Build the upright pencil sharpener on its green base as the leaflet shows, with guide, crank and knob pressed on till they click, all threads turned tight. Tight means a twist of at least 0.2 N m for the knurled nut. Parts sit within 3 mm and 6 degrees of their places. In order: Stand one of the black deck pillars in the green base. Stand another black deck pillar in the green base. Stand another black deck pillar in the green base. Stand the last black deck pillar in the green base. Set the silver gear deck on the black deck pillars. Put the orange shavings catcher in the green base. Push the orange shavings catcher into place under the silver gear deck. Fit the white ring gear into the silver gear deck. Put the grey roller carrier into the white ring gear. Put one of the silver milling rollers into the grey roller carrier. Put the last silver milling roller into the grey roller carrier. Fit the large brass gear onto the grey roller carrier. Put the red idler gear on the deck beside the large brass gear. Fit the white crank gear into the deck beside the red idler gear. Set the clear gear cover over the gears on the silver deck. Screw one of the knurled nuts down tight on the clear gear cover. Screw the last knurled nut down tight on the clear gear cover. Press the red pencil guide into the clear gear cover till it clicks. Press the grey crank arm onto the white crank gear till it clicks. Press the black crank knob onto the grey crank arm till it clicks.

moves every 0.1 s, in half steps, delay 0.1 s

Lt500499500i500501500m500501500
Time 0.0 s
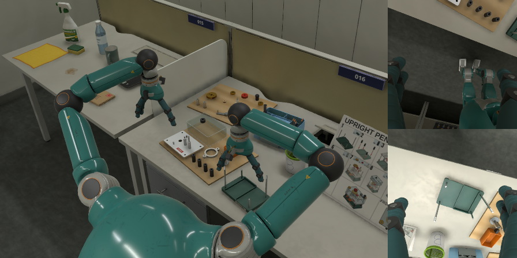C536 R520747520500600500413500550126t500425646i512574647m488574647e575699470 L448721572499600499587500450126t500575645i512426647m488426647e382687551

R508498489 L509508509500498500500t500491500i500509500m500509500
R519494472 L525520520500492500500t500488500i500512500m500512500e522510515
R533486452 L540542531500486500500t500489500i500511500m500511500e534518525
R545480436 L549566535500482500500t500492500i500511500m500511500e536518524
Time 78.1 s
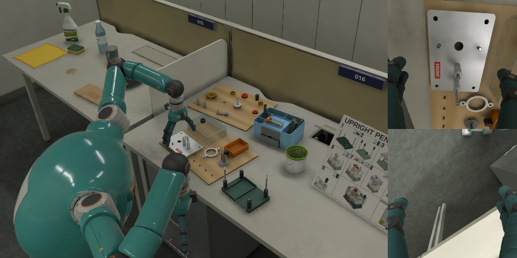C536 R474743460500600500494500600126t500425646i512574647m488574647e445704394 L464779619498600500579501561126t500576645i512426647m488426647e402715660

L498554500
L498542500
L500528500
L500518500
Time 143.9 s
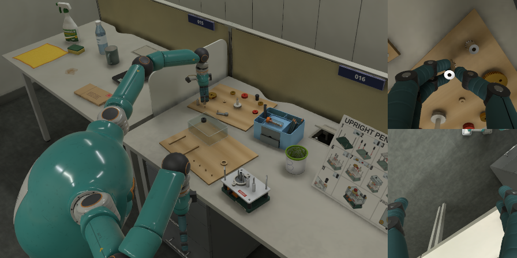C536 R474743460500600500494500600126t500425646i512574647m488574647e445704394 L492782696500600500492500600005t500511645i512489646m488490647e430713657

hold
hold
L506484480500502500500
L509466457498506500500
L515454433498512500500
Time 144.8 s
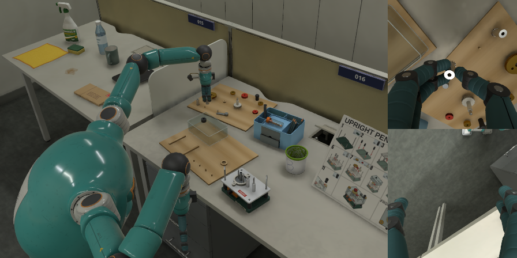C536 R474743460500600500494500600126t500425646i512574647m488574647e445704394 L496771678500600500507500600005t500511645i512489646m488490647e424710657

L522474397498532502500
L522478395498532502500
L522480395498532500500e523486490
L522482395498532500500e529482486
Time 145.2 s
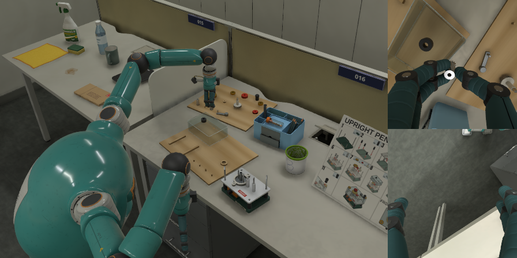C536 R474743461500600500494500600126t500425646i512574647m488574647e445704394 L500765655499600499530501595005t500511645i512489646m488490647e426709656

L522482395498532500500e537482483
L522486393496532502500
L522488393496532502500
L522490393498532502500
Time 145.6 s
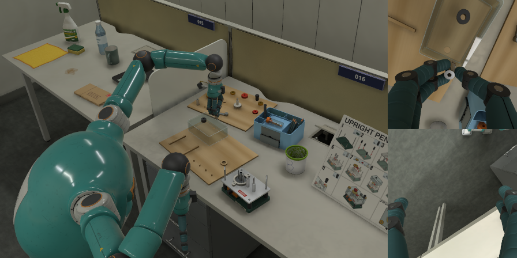C536 R474743460500600500494500600126t500425646i512574647m488574647e445704394 L505761632499600498552502585005t500511645i512489646m488490647e434705653

L522490395498532500500
L520492395498532500500e553478462
L520492393498532500500e558480456
L522494393498532500500e560486453
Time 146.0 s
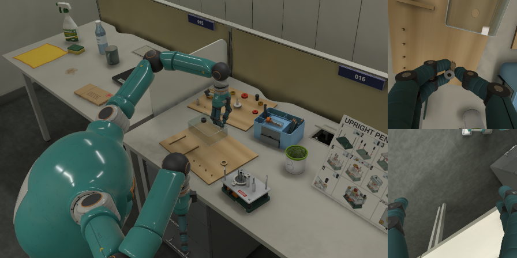C536 R474743461500600500494500600126t500425646i512574647m488574647e445704394 L510759610497600498571504570005t500511645i512489646m488490647e446702646

L522498393498532502500e562490447
L522498393498532500500e561490443
L522498393498532500500e559494438
L522500395500532500500e558496432
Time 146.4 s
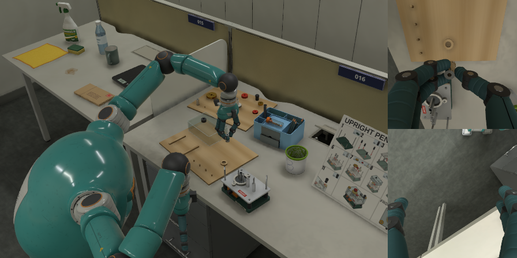C536 R474743461500600500494500600126t500425646i512574647m488574647e445704394 L514758589496600498585504553005t500511645i512489646m488490647e459699634

L522504395500532502500e556496424
L520508395498530500500
L520510401498526500500
L516512421500518500500
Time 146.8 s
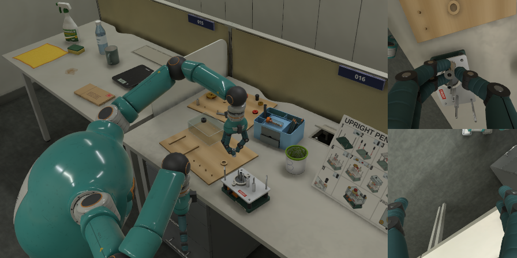C536 R474743460500600500494500600126t500425646i512574647m488574647e445704394 L519759566495600498595505531005t500511645i512489646m488490647e471698618

L511512443500510500500
L504508470
hold
hold
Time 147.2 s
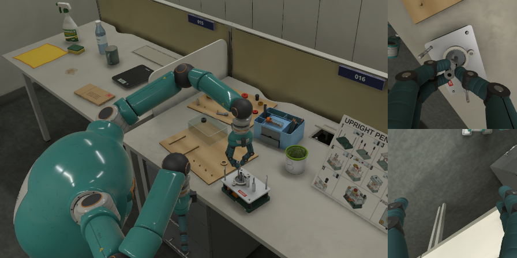C536 R474743460500600500494500600126t500425646i512574647m488574647e445704394 L522762550494600499598506520005t500511645i512489646m488490647e477700608

hold
L502502502
L502506506
L501506510500500502500
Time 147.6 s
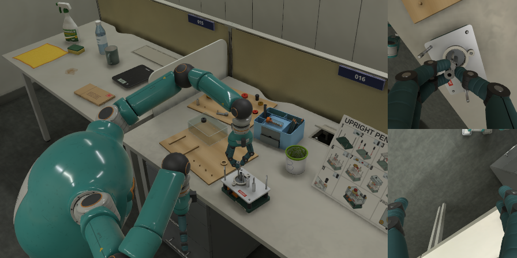C536 R474743460500600500494500600126t500425646i512574647m488574647e445704394 L522762551495600499598506520005t500511645i512489646m488490647e477700608

L499506508
L500506504
L500504502
L500504500
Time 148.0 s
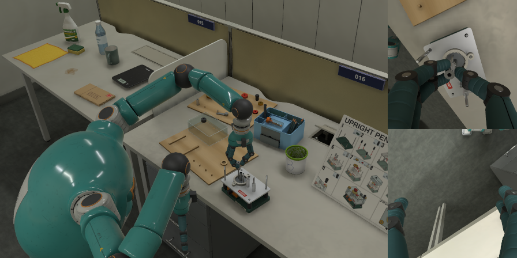C536 R474743461500600500494500600126t500425646i512574647m488574647e445704394 L522763552494600499598506520005t500511645i512489646m488490647e477701609

L500504500
L500504500
hold
L500504500
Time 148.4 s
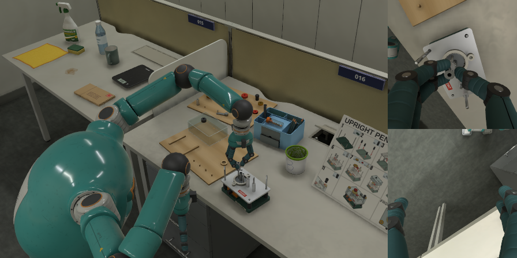C536 R474743460500600500494500600126t500425646i512574647m488574647e445704394 L522764552494600499598506520005t500511645i512489646m488490647e477701609

L500504500
L500506500
L500506500
hold
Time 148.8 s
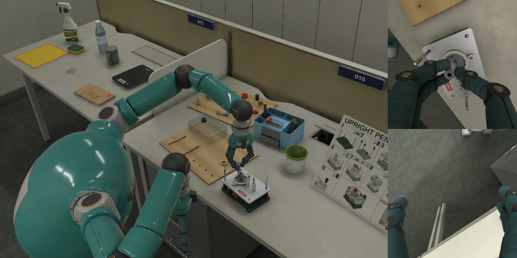C536 R474743460500600500494500600126t500425646i512574647m488574647e445704394 L522765552494600499598506520005t500511645i512489646m488490647e477702609

hold
hold
L500516500
L500532500
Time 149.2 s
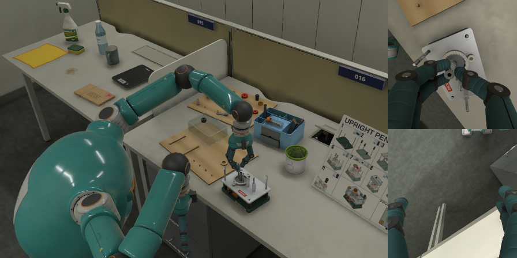C536 R474743460500600500494500600126t500425646i512574647m488574647e445704394 L522765552494600499598506520005t500511645i512489646m488490647e477702609

L500540500
L500536500
L500526500
L500516500
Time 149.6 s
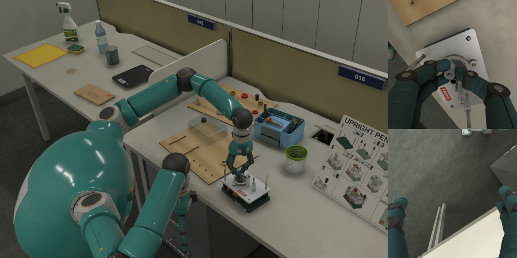C536 R474743460500600500494500600126t500425646i512574647m488574647e445704394 L522774552494600499598507520005t500511645i512489646m488490647e478705610

hold
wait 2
Lt500496499i500503499m500503499
Lt500501499i500498499m500498499
Lt500507500i500493500m500493500
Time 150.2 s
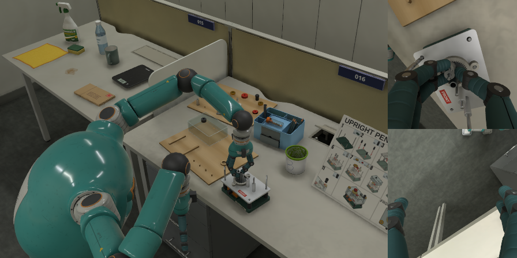C536 R474743460500600500494500600126t500425646i512574647m488574647e445704394 L522775552494600499598506520005t500511645i512489646m488489647e478706610

Lt500509500i500492500m500492500
Lt500508501i500492501m500492501
Li500496500m500496500
hold
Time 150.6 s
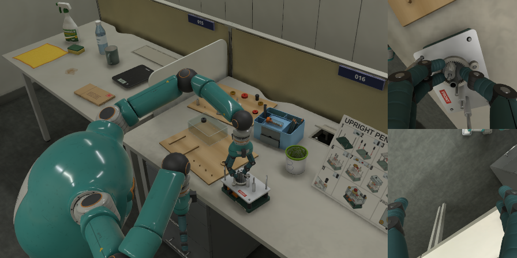C536 R474743460500600500494500600126t500425646i512574647m488574647e445704394 L522775552494600499598506520022t500520646i512481647m488481647e478706610

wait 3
L500490500
L500472500
L499450508500496500500
L496434522500492500500e481464513
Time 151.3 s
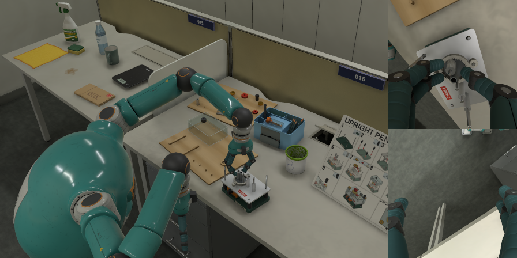C536 R474743460500600500494500600126t500425646i512574647m488574647e445704394 L522771552494600499598506520023t500521646i512480646m488481646e478705610

L488436545500478500500
L480456575500462500500
L474476596500450500500
L474488604500446500500
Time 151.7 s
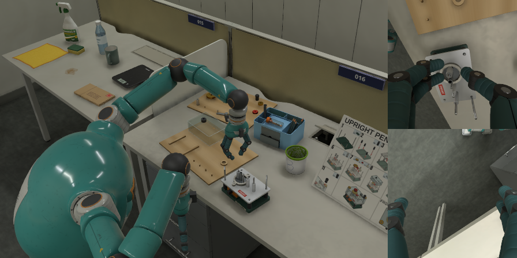C536 R474743460500600500494500600126t500425646i512574647m488574647e445704394 L519759565495600497591506540023t500521646i512480646m488481646e472699617

L474496604502448500500
L474500604502450500500
L472502606500450500500e433500565
L471504608500452500500
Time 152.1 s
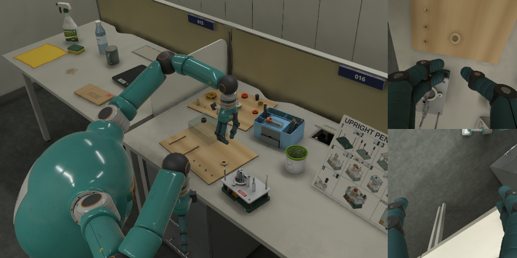C536 R474743460500600500494500600126t500425646i512574647m488574647e445704394 L513758587497600496569505572023t500521646i512480646m488481646e459699634

L474506606502452500500
L474508604502452500500
L474510604502452500500
L472510606502454500500
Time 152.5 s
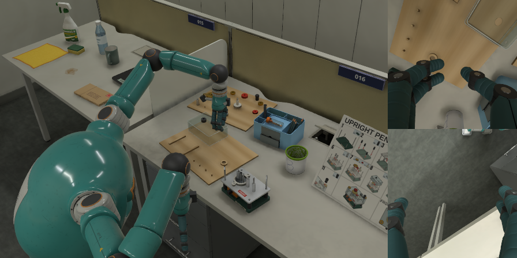C536 R474743460500600500494500600126t500425646i512574647m488574647e445704394 L508760607499600495542505590023t500521646i512480646m488481646e444701647

L472512606502454500500
L474512606502454500500
L474514604502454500500
L474516604502452500500
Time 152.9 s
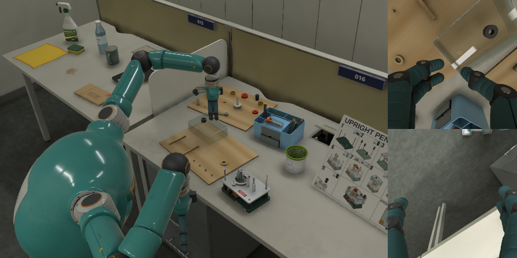C536 R474743460500600500494500600126t500425646i512574647m488574647e445704394 L501763633500600496504504600023t500521646i512480646m488481646e431706654

L474516604502452500500
L472516604502454500500
L472518604502454500500
L474518604502452502500
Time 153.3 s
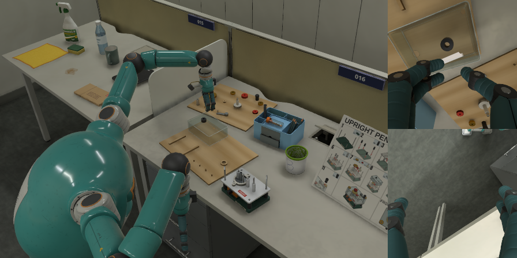C536 R474743460500600500494500600126t500425646i512574647m488574647e445704394 L495766656501600497469503595023t500521646i512480646m488481646e421709658

L474520604502452502500
L474522604502452500500
L472524602504450500500
L472526602504450500500
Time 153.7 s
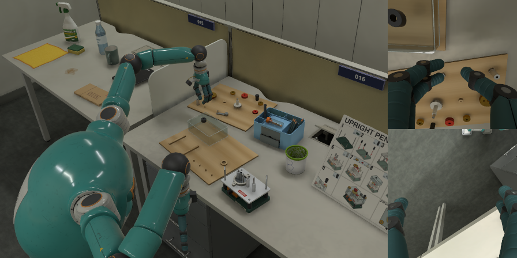C536 R474743460500600500494500600126t500425646i512574647m488574647e445704394 L490771678501600498437502577023t500521646i512480646m488481646e418711659

L474528596502452500500
L479528585502456500500
L483528567502464502500
L488528547502476500500e527500494
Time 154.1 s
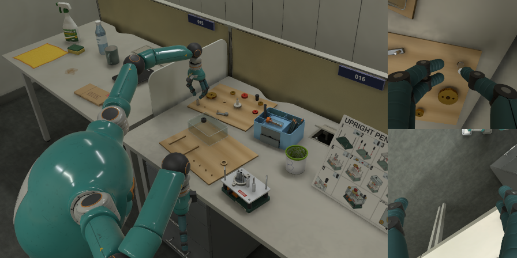C536 R474743461500600500494500600126t500425646i512574647m488574647e445704394 L484777698500600499414501551023t500521646i512480646m488481646e421712658

L494520530502486500500e518498495
L499508514
L498504504
hold
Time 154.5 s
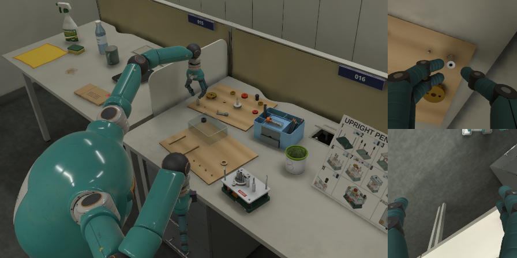C536 R474743461500600500494500600126t500425646i512574647m488574647e445704394 L483780703500600500410500543023t500521646i512480646m488481646e425712658

hold
L500520498
L500538498498500500500
L498538500
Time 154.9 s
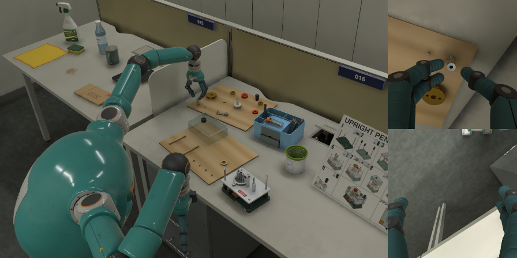C536 R474743460500600500494500600126t500425646i512574647m488574647e445704394 L483782703500600500410500543023t500521646i512480646m488481646e425713658

L500528500
L500516500
hold
hold
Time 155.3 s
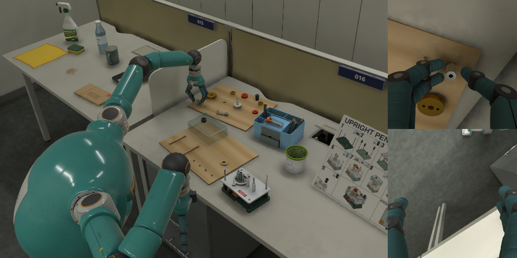C536 R474743460500600500494500600126t500425646i512574647m488574647e445704394 L483788703500600499410500543023t500521646i512480646m488481646e426714658

hold
Lt500494499i500504500m500505500
hold
Lt500494500i500504500m500505500
Lt500496500i500504500m500505500
Lt500496500i500504500m500505500
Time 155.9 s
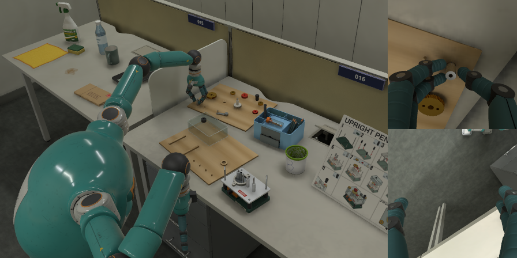C536 R474743460500600500494500600126t500425646i512574647m488574647e445704394 L483788703500600499410500543014t500515645i512484646m488485647e426714658

Lt500495500i500504500m500505500
Lt500495500i500504500m500505500
Lt500501500i500504500m500500499
Li500504500m500500499
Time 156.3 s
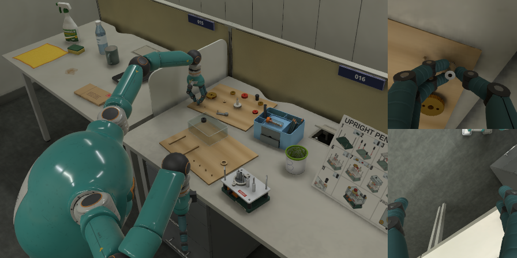C536 R474743460500600500494500600126t500425646i512574647m488574647e445704394 L483788703500600499410500543006t500512646i512488646m488488647e426714658

Lt500497499i500500499m500503499
Lt500492498i500501499m500505499
Lt500493498
L500496500
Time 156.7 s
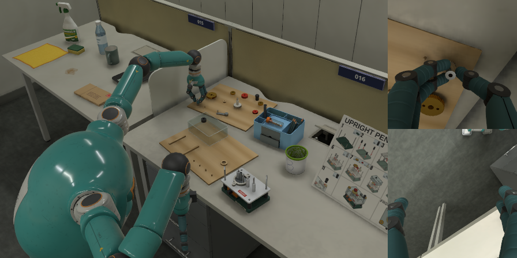C536 R474743460500600500494500600126t500425646i512574647m488574647e445704394 L483788703500600499410500543006t500512646i512489646m488489647e426714658

L500490500m500505498
L500478500
L500468500
L500470500
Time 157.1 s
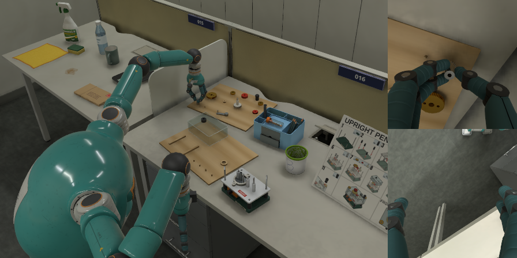C536 R474743461500600500494500600126t500425646i512574647m488574647e445704394 L483786703500600499410500543005t500511646i512489646m488489647e426714658

L500484500
hold
hold
L506484478500502500500i500503499m500506498
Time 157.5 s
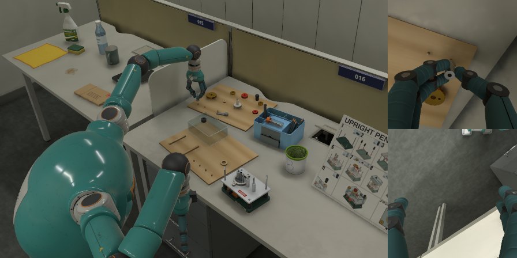C536 R474743460500600500494500600126t500425646i512574647m488574647e445704394 L483782703500600499410500543005t500511646i512489646m488489647e425713658

L514466455500506500500
L519456431500514498500
L525456414500522500500
L528460404500528500500
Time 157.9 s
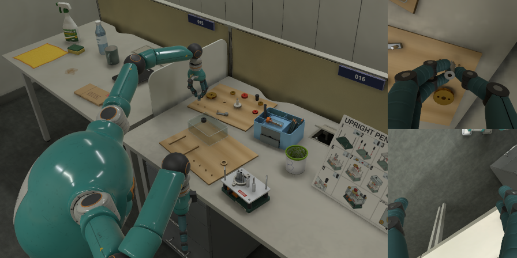C536 R474743461500600500494500600126t500425646i512574647m488574647e445704394 L485777697500600499411500546005t500511646i512489646m488489647e420711658

L528466400500530500500t500495498
L528470398498530500500t500494498m500506498
L530474398498532500500
L530478396498534500500
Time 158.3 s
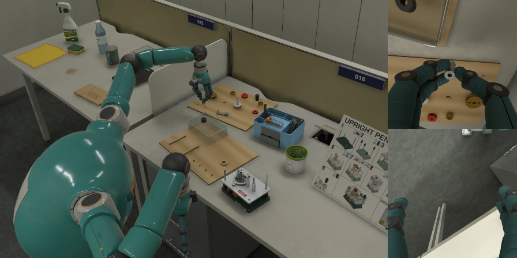C536 R474743460500600500494500600126t500425646i512574647m488574647e445704394 L491768673501600500425501566005t500511646i512489646m488489647e418710658

L530480396498534500500m500507497
L528482396498532500500
L528484396498532500500e535482487
L528486396498534500500e541478483
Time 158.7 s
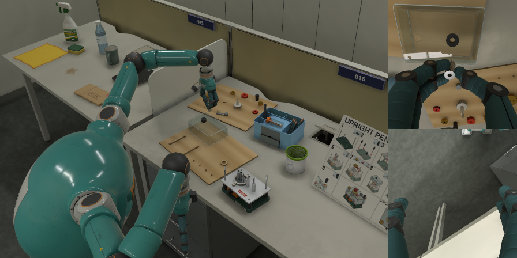C536 R474743460500600500494500600126t500425646i512574647m488574647e445704394 L498764651501600500443501582004t500511646i512489646m488489647e423709657

L530486394498534498500e546478480
L530490394498532500500
L530490394498532500500t500495498m500504499
L528490396498534500500
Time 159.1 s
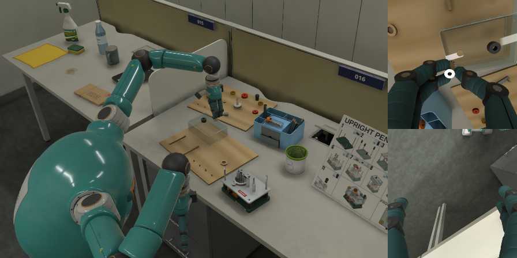C536 R474743460500600500494500600126t500425646i512574647m488574647e445704394 L504761628501600499466502594004t500511646i512488646m488490646e433704653

L528492396500534500500
L528494394500534498500t500496498i500503499
L528494394498534498500e560478453
L528496396498534500500
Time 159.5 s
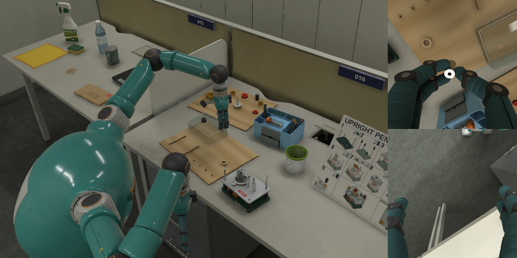C536 R474743461500600500494500600126t500425646i512574647m488574647e445704394 L510759605501600499490501600004t500511646i512488646m488490647e446700645

L530496394498532500500
L530500394498532500500
L530500396498534500500
L528502396498534500500
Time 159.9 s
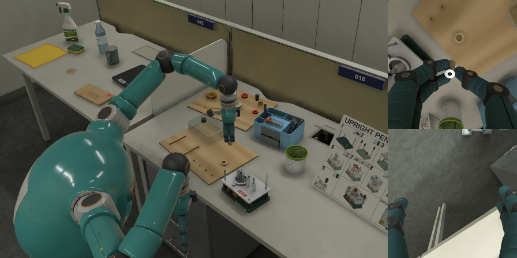C536 R474743461500600500494500600126t500425646i512574647m488574647e445704394 L517758582501600498515502599004t500511646i512489646m488490647e460697632

L528504394498532498500e554496422
L528508396500530498500e548498420
L528508404500528498500e544506421
L522512422498520500500e533508434
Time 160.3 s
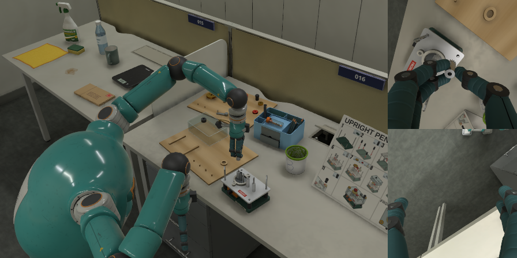C536 R474743461500600500494500600126t500425646i512574647m488574647e445704394 L523759559500600497539503592004t500511646i512489646m488490647e472697615

L515512443498510500500e522506452
L507508468e512506475
L503502490
hold
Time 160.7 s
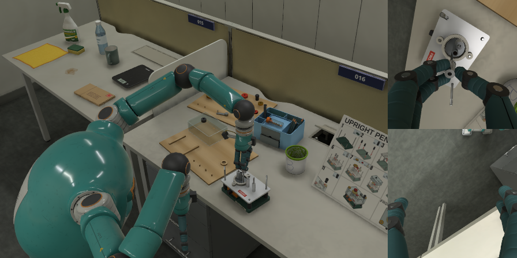C536 R474743460500600500494500600126t500425646i512574647m488574647e445704394 L526761547499600497548503588004t500511646i512489646m488490647e478699604

hold
L498504504500500502500
L497506508498500504500
L498506506
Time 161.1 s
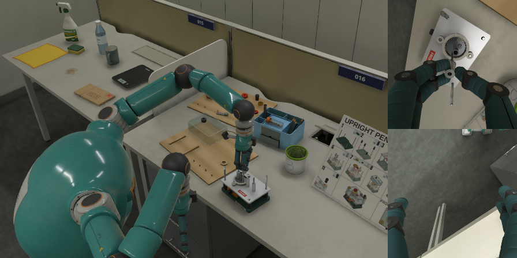C536 R474743461500600500494500600126t500425646i512574647m488574647e445704394 L527762546500600496548503588004t500511646i512489646m488490647e478699604

L500504502
L500504500
L500504500
L500504500
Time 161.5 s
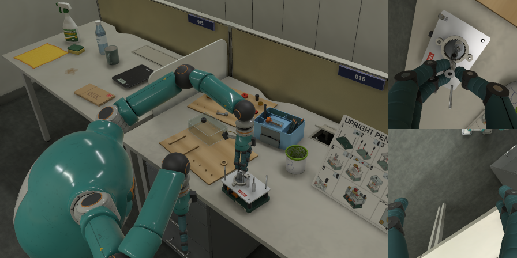C536 R474743461500600500494500600126t500425646i512574647m488574647e445704394 L526763547498600495548505588004t500511646i512489646m488490647e478700605

L500504500
L500504500
L500504500
L500508500
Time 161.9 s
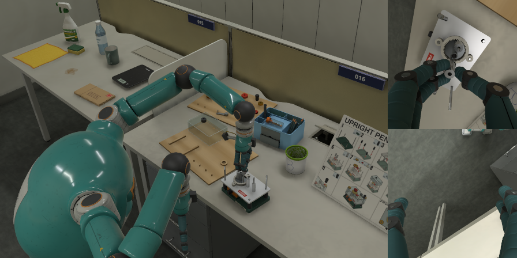C536 R474743460500600500494500600126t500425646i512574647m488574647e445704394 L526764547498600495548505588004t500511646i512489646m488490647e478700605

L500508500
L498508500i500503499m500505498
Lt500495498i500504499
hold
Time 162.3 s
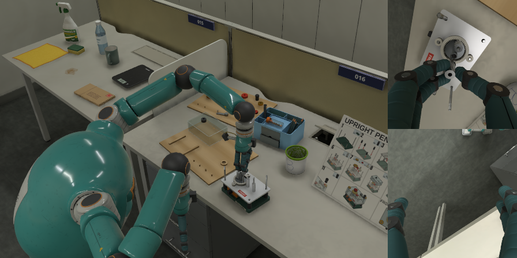C536 R474743461500600500494500600126t500425646i512574647m488574647e445704394 L526764547498600495548505588004t500511645i512489646m488491646e478700606

L500506500
L500504500
L500494500
L498484500
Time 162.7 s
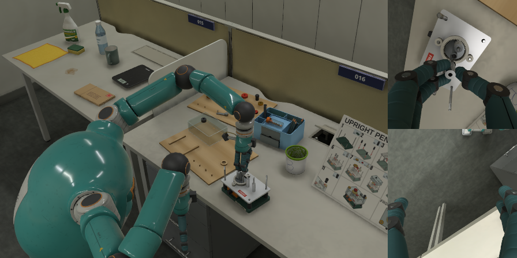C536 R474743460500600500494500600126t500425646i512574647m488574647e445704394 L526764547498600495548505588004t500511646i512489646m488491646e478700606

L500484498
hold
L500498500
hold
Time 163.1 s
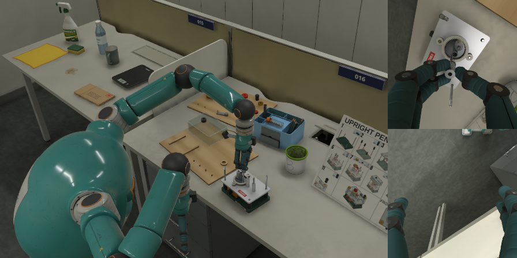C536 R474743460500600500494500600126t500425646i512574647m488574647e445704394 L526762547498600495548505588004t500511646i512489646m488491646e478699605

L500500500
L500504498504500500500
L498508498506500500500
L498506498
L500504500
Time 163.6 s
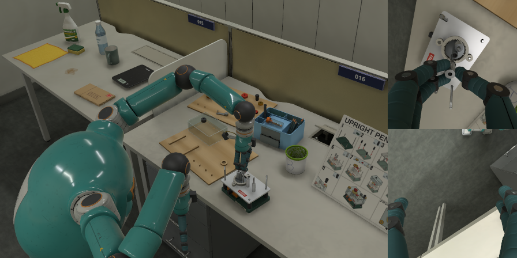C536 R474743460500600500494500600126t500425646i512574647m488574647e445704394 L526763547498600498548503588004t500511646i512489646m488491646e478699604

L500504500
L500504500
L500504500
L500504500
